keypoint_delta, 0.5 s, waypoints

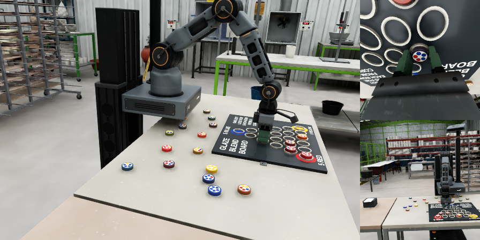R 347 432 1005, 0 100 1, -31 1 -95, 39. Base. Camera 464, 1 35 94, 100 -4 0

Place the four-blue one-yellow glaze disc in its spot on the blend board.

R497485499504500511495499488 B500500501
